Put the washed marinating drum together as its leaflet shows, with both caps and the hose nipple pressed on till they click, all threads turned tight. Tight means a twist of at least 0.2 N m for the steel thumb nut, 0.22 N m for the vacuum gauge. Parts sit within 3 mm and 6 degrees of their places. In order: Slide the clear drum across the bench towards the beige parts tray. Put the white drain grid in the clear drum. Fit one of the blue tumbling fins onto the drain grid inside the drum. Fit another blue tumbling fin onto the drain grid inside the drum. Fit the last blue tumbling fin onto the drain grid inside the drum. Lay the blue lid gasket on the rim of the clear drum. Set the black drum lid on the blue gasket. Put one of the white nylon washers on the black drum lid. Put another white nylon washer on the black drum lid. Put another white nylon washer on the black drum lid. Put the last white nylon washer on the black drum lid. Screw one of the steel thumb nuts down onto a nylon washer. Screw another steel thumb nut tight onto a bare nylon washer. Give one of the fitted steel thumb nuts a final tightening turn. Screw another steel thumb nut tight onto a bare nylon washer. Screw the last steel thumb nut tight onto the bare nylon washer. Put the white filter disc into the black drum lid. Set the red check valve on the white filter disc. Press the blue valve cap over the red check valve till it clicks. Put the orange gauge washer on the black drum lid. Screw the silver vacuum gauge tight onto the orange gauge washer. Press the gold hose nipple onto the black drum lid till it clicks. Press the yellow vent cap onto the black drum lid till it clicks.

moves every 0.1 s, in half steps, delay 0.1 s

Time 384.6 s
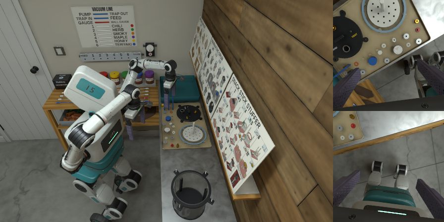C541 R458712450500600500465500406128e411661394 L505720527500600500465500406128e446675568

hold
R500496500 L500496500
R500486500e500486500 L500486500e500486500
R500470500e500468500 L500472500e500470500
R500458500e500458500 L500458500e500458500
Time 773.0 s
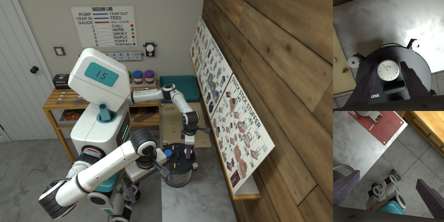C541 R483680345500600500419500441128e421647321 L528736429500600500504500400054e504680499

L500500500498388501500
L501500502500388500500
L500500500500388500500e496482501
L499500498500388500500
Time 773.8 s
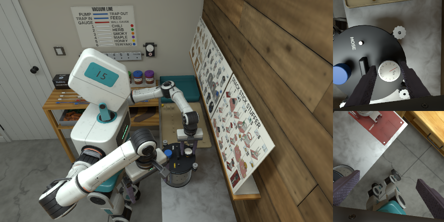C541 R483680345500600500419500441128e421647321 L528736429500600500598500518054e503676499

L500498500500388500500
L500498500500388500500
L500500500500388500500
L500500500502390499500
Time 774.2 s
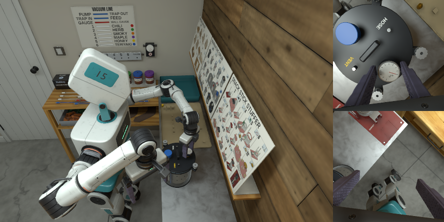C541 R483680345500600500419500441128e421647321 L528735429500600500550500587054e502673499

L500500500500390500500
L499500498500388500500
L500500500500388500500e493478497
L500500500500388500500
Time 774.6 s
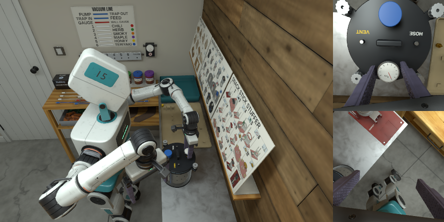C541 R483680345500600500419500441128e421647321 L528736429500600500468500595054e501671499

L500500500500396500489
L500500500500436500500
L500500500500478500500
hold
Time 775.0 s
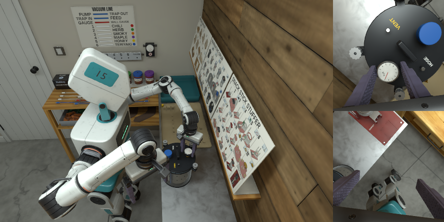C541 R483680345500600500419500441128e421647321 L528736429500600500414500551054e500667498

hold
hold
hold
hold
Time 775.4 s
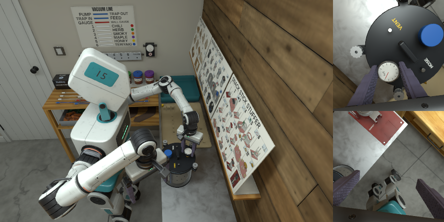C541 R483680345500600500419500441128e421647321 L529736429500600500413500550047e500667498

hold
hold
L498500501500548500500
L498500501500596500500
L498500501500612500500
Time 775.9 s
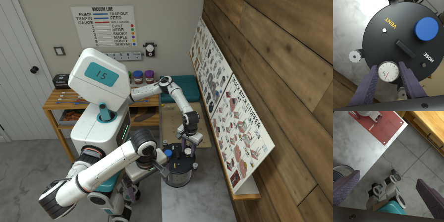C541 R483680345500600500419500441128e421647321 L529736429500600500429500570047e500668498

L498500501500612500500
L498500501500612500500
L500500500500612500500
L500500500500612500500
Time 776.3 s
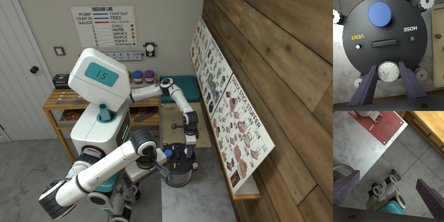C541 R484680345500600500419500441128e421647321 L529736429500600500506500600047e501672499

L499500498500612500500
L499500498500612500500
L499500498500612500500
L499500498500612500500
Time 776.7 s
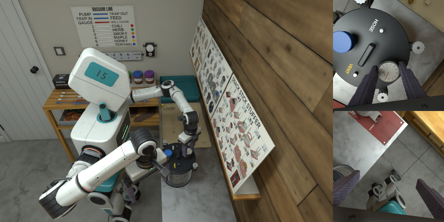C541 R484680345500600500419500441128e421647321 L529736429500600500580500561047e502675499

L499500498500612500500
L498500497500612500500e500504500
L498500497500612500500
L498500497500612500500
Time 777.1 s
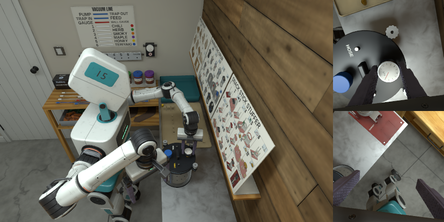C541 R484680345500600500419500441128e421647321 L529736429500600500598500480047e503677499

L496500498500612500500
L496500498500612500500
L496500498500612500500
L496500498500614500500
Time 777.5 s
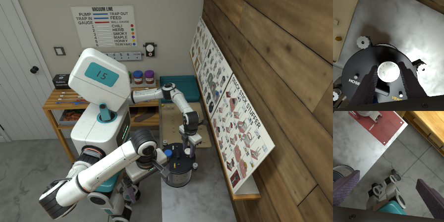C541 R484680345500600500419500441128e421647321 L529736429500600500549500413047e504679499

L494500499498614501500
L494500499498612501500
L494500499501612502500
L494500499501612502500
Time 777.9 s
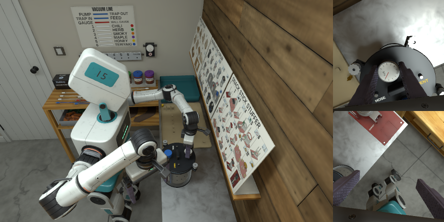C541 R484680345500600500419500441128e421647321 L529736429500600500466500406047e504681499

L494500499501604502510
L496500501500566500507
hold
hold
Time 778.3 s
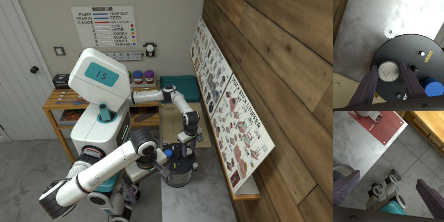C541 R484680345500600500419500441128e421647321 L529736429500600499418500443055e504683499

L498500501501492502500
L500500500501452502500
L500500500500410500500
L500500500500392500500e497484502
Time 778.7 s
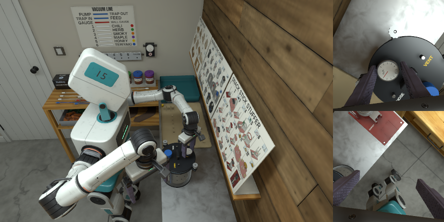C541 R483680345500600500419500441128e421647321 L528736429500600500435500424054e504683499

L500500500500388500500
L502500499500388500500
L500500500500388500500
L500500500500388500500
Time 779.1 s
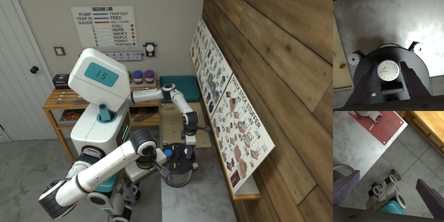C541 R483680345500600500419500441128e421647321 L528736429500600500514500401054e504680499

L500500500500388500500
L500500500500388500500
L500500500499388498500
L500500500499388498500
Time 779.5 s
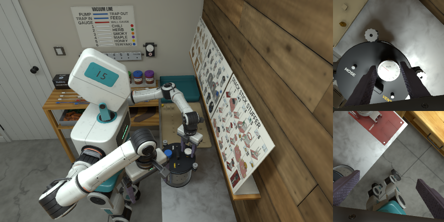C541 R483680345500600500419500441128e421647321 L528736429500600500584500446054e503678499

L500500500500388500500
L500500500498388501500
L500500500500388500500
L500500500500388500500
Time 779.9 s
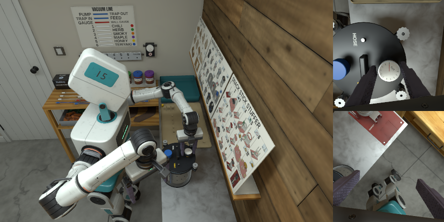C541 R483680345500600500419500441128e421647321 L528736429500600500596500529054e503677499

L499500498500388500500e494482502
L500500500500388500500
L500498500500388500500
L500498500500388500500
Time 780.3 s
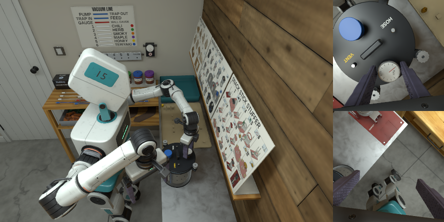C541 R483680345500600500419500441128e421647321 L528736429500600500541500591054e502673499

L500500500500390500500
L500500500500390500500
L500500500500388500500
L500500500500388500500
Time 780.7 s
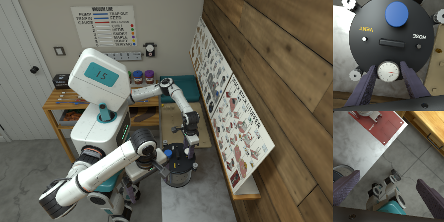C541 R483680345500600500419500441128e421647321 L529736429500600500458500591054e501671499

L500500500500396500487
L500500500500436500500
L500500500500478500500
hold
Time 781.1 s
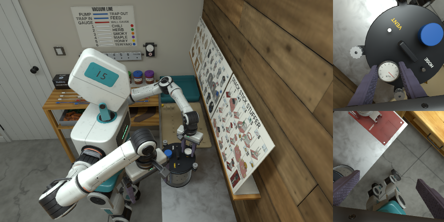C541 R483680345500600500419500441128e421647321 L529736429500600500414500550047e500668499

hold
L498500501501500502493
L498500501501500502504
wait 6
L498500501501546502500
L498500501500592500500
L498500501502606499500
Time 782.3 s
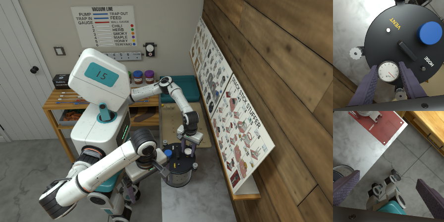C541 R483680345500600500419500441128e421647321 L529736429500600500421500562046e500669499

L498500501502608499500
L498500501500608500500e504510499
L500500500500608500500
L500500500500608500500
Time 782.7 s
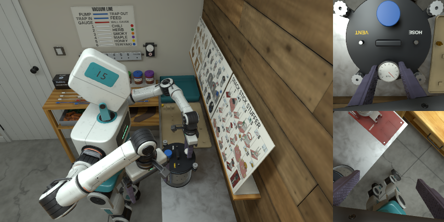C541 R484680345500600500419500441128e421647321 L529736429500600500491500600046e501672499

L499500498500608500500
L499500498500608500500
L499500498502608499500
L499500498502608499500
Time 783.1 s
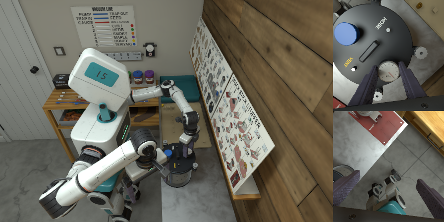C541 R484680345500600500419500441128e421647321 L529736429500600500568500574046e502675499

L499500498500608500500
L498500497500608500500
L498500497500608500500
L498500497500608500500
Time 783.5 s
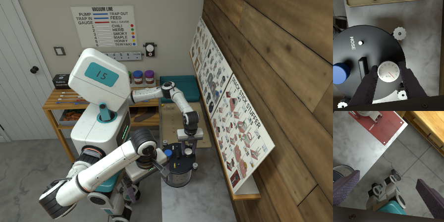C541 R484680345500600500419500441128e421647321 L529736429500600500600500500046e503678499

L498500497500608500500e500502497
L496500498500608500500
L496500498500608500500
L496500498500608500500
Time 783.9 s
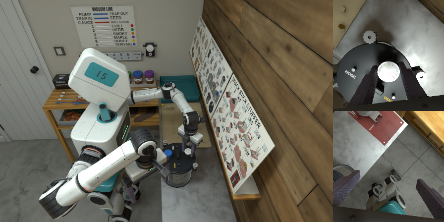C541 R484680345500600500419500441128e421647321 L529736429500600500568500427046e503679499

L496500498500608500500
L494500499500608500500
L494500499500600500500
L494500499500562500500
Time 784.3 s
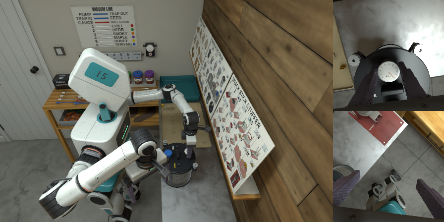C541 R484680345500600500419500441128e421647321 L529736429500600500493500400047e504681499

L497500500500524500500
hold
hold
L499500498500536500500
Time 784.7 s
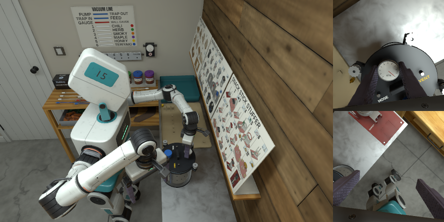C541 R483680345500600500419500441128e421647321 L529736429500600500468500405047e504682499

L499500498500562500500
L499500498500546500500
L499500498500518500500
hold
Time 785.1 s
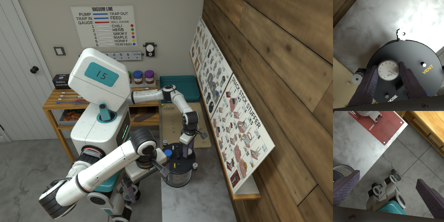C541 R483680345500600500419500441128e421647321 L528736429500600500443500418047e504682499

hold
L500500497500504500510
L500500497500504500508
hold
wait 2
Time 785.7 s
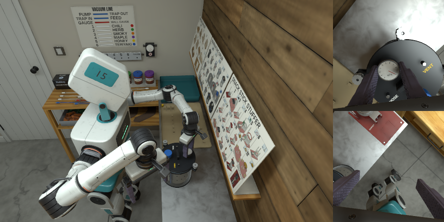C541 R483680345500600500419500441128e421647321 L528736429500600500442500418046e504682499

hold
hold
hold
L498472501
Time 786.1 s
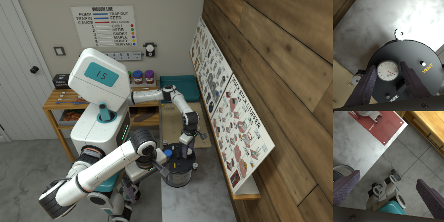C541 R483680345500600500419500441128e421647321 L528736429500600500441500419054e504682498

L498442504500496500473
L497426517500482500500e487448509
L496416530499462498500e482432523
L491436546500446500500e479438539
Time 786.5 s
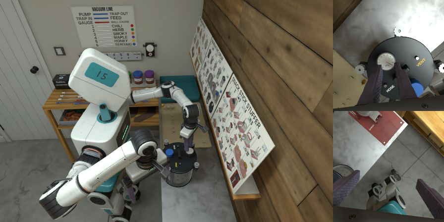C541 R484680345500600500419500441128e421647321 L528724431500600500449500414027e503676499

L489460554500436500500e480452551
L490486559500430500500e484474558
L489512557501430502500e488494560
L489536557501432502500
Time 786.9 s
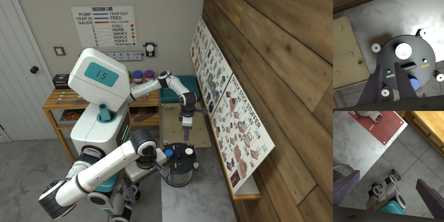C541 R483680345500600500419500441128e421647321 L525717443501600500497500400027e498666510

L489554557500430500500
L489570557498430501500
L489580557500432503500
L488586555501434502500
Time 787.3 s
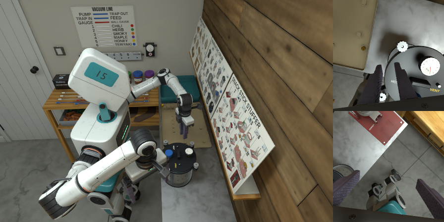C541 R483680345500600500419500441128e421647321 L523730456500600500548499412027e496669524

L489588554500434500500
L489588554500436500500
L489590554500436500500
L490590551500436500500
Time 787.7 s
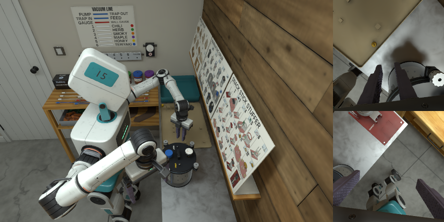C541 R483680345500600500419500441128e421647321 L520750468500600500584500446027e493677536

L490588551500438500500
L491578546500442500500
L492568540500450500500
L494552529500464500500
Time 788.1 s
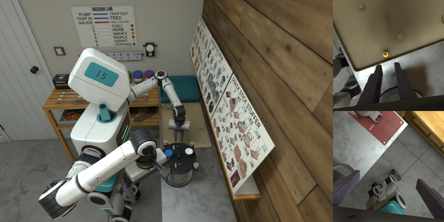C541 R483680345500600500419500441128e421647321 L518768478500600500599500489027e489686546

L497534520500476500500
L498516511500488500500
L500504503500496500500
L500500500
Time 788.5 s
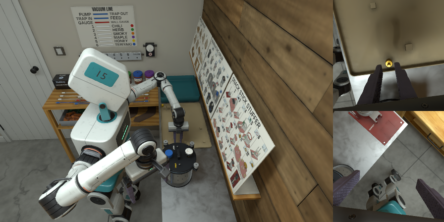C541 R483680345500600500419500441128e421647321 L517775482500600500600500505027e487690549

hold
L500502500
L500518500
L500536500
L502542499
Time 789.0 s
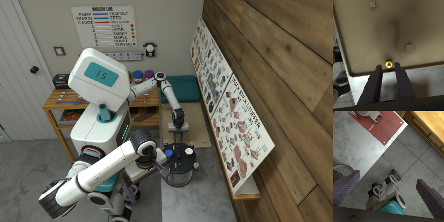C541 R483680345500600500419500441128e421647321 L517778482500600500600500505027e488690549

L502538499
L500528500e504506495
L500518500
L500508500
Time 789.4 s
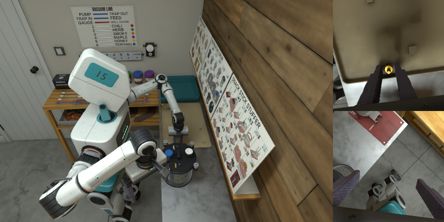C541 R483680345500600500419500441128e421648321 L518785482500600500600500505027e489693547

hold
hold
L500500500500500500472
hold
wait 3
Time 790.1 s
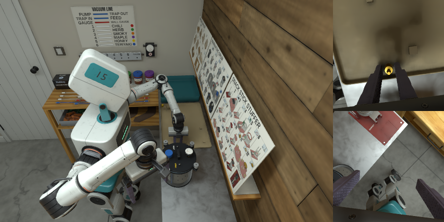C541 R483680345500600500419500441128e421648321 L518786482500600500600500505027e489694547

hold
hold
hold
L500472500
L500444497
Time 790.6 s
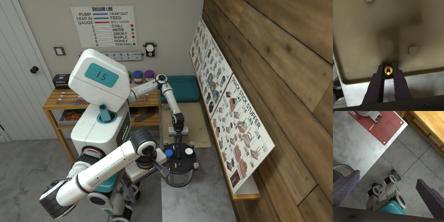C541 R483680345500600500419500441128e421648321 L517785482500600500600500505017e489694547

L499426488
L497420478
L496414466
L494412460e512452475
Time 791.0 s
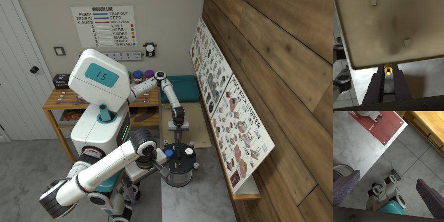C541 R483680345500600500419500441128e421648321 L517768479500600500600500505017e488688547

L493412456
L495414455
L495414455
L495412455
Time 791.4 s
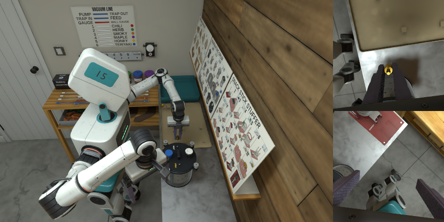C541 R483680345500600500419500441128e421647321 L516749469500600500600500505017e491678541

L495414452
L495418447
L493426441
L493440434e508460438
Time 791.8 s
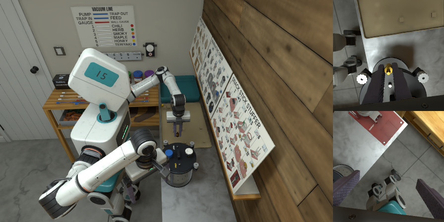C541 R483680345500600500419500441128e421647321 L515730458500600500600500505017e493669531

L493480439
L494518450
L498536472
L501532492
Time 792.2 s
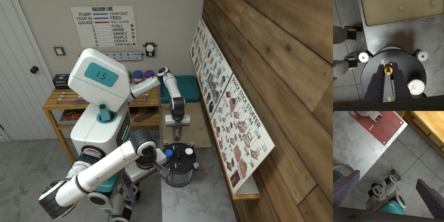C541 R483680345500600500419500441128e421647321 L513728446500600501600500505017e496665519

L500518500
hold
L500500500
hold
L500502500
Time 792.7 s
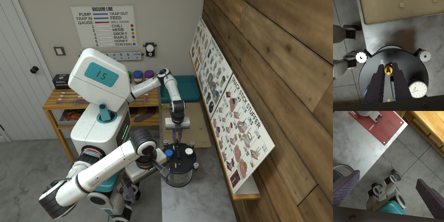C541 R483680345500600500419500441128e421647321 L513731445500600500600500505017e497667519

L504512495
L506524491
L505526494
L503518498
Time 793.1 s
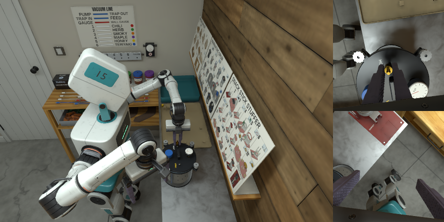C541 R483680345500600500419500441128e421647321 L514735444500600500600500505017e498668517

L502508499
hold
hold
L500502500
L500504500
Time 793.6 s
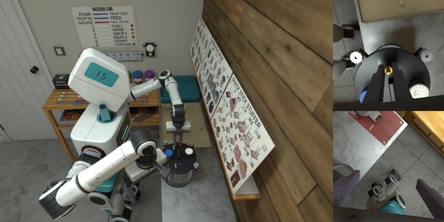C541 R483680345500600500419500441128e421647321 L514736444500600500600500505017e498669517

L500508500
L500510500
L500510500
L500510500
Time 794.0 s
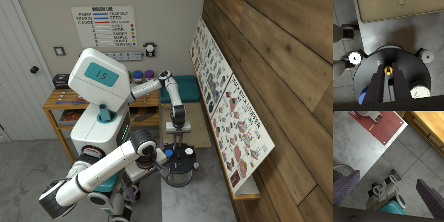C541 R483680345500600500419500441128e421647321 L515738444500600500600500505017e499670517

L500508500
L500508500
L500508500
hold
